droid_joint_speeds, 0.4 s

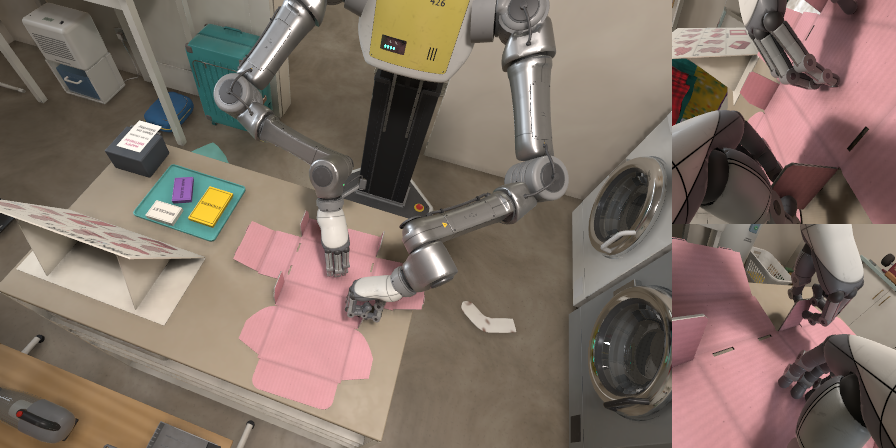R joints 48 34 -71 105 24 -64 58, 612 -19 18, 1 0 -100, 89 46 1, 79, tips 11 2 134, 26 100 136, 6 97 135, -11 100 131. L joints 50 32 -50 80 68 -50 -52, 757 91 36, 42 2 -91, -5 100 0, 0, tips 18 -39 123, 20 -58 124, 7 -47 80, -11 -44 71. Torso joints 764. Base. Camera 1080 91 896, -53 -14 -84, -32 94 5

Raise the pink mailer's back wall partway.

[-0.01, 0.00, 0.00, 0.00, -0.02, 0.00, 0.01, 0.20, 0.000, 0.000, 0.000, 0.000, 0.000, 0.000, 0.002, 0.005, 0.001, 0.000, 0.000, 0.000, -0.04, 0.06, 0.01, 0.19, -0.08, -0.05, 0.14, 1.00, 0.008, -0.058, -0.029, 0.011, 0.052, -0.032, 0.000, 0.000, -0.009, 0.000, 0.000, -0.009, 0.000, 0.000, 0.000, 0.000]
